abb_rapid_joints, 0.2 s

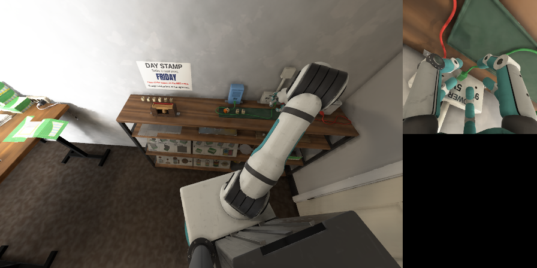R joints 52 39 83 18 41 -116, 527 -519 54, 35 -12 -93, 59 80 12, 54, tips 0 -35 147, 33 -11 147, 20 28 147, -21 28 147, -33 -11 147. Torso joints 627. Base. Camera 11 163 683, 55 -16 -82, -28 -96 0
MoveAbsJ [52.2,38.7,82.7,17.9,41.3,-116.0], vmax, fine, tool0;
g_MoveTo 53.6;
Set_thumb [0.0,-34.7,146.7];
Set_index [32.8,-10.7,146.7];
Set_middle [20.5,28.3,146.7];
Set_ring [-20.5,28.0,146.6];
Set_little [-32.8,-10.8,146.5];
Set_torso [627.4];
Set_base [0.0,0.0,0.0];

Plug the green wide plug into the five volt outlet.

MoveAbsJ [50.9,37.6,79.1,9.7,52.1,-108.1], vmax, fine, tool0;
g_MoveTo 54.6;
Set_thumb [0.0,-35.2,146.8];
Set_index [33.6,-11.1,146.7];
Set_middle [21.0,28.8,146.7];
Set_ring [-21.1,28.1,146.4];
Set_little [-33.3,-11.0,146.5];
Set_base [0.0,-0.2,0.0];
